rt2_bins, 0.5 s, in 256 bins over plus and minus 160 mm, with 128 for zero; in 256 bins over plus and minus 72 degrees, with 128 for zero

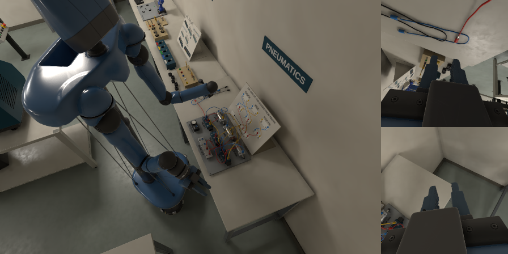R 504 -372 1217, 72 -26 -65, -34 -94 0, 26. L 394 433 974, -29 48 -82, -75 -65 -12, 26. Base. Camera 576 -658 2134, -17 55 -82, 98 16 -10

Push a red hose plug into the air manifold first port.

0 128 128 128 128 128 128 183 76 157 66 146 156 130 183 128 128 128
